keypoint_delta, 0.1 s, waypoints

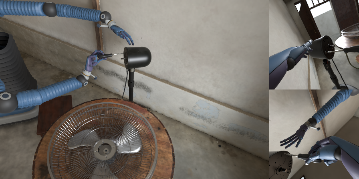R -173 792 1039, 86 -50 -3, -32 -59 74, 17, tips 17 27 144, 24 56 142, 8 61 142, -9 36 58. L -71 788 1175, 17 85 -50, -83 40 38, 5, tips 62 -120 84, 26 -137 132, -5 -143 138, -21 -132 135. Camera 1616, 3 73 68, 100 -5 0

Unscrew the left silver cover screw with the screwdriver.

R496492506500505502511518477t502525498i498490496m499484493r500500500 L500500501497502501504498498t500499500i500499500m500500500r500499500
